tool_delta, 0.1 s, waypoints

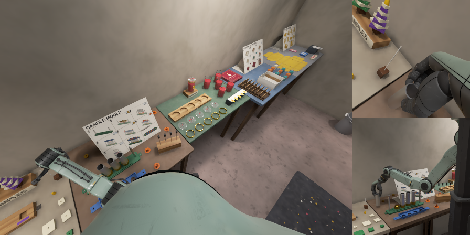R -651 756 247, 0 100 0, -87 0 50, 30, tips 20 31 149, 31 80 150, 8 80 150, -13 49 71. Base. Camera 873, 0 78 63, 100 0 0

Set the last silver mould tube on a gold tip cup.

R486445441500499500485t502516496i499491498m500491497r500501496 B501500500
